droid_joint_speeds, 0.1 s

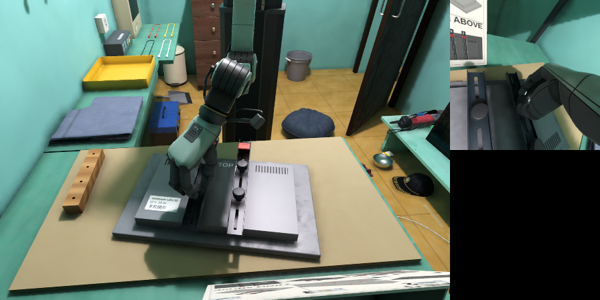R joints -4 18 97 -24 -87 38, 675 -22 105, 0 1 -100, 78 -62 0, 20, tips 19 36 148, 31 74 150, 8 75 150, -13 48 80. Torso joints 684. Base. Camera 1128 142 595, -76 -16 -62, -20 98 -1

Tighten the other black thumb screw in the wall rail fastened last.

[-0.21, 0.32, -0.50, -0.56, -0.55, 1.31, 0.98, 0.015, 0.078, -0.032, -0.011, -0.050, -0.013, 0.001, -0.049, -0.019, 0.000, 0.000, 0.000, 0.000, 0.000, 0.000, 0.00]
